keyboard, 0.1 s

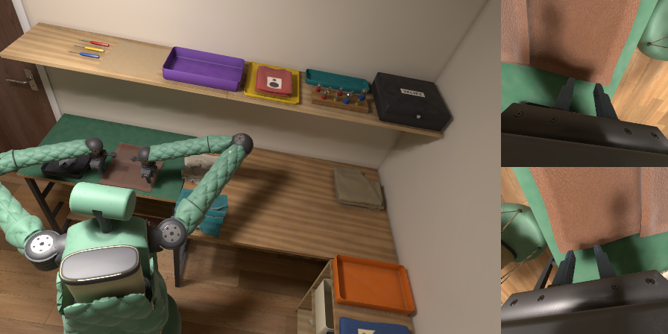R -356 1483 1209, 1 100 8, 10 -8 99, 34. L -624 1483 1237, 1 100 8, -10 8 -99, 34. Base. Camera 1547, 11 73 68, 99 -15 0

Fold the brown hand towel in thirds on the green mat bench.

R> a2 f1 s11 k1 L> a1 f1 s11
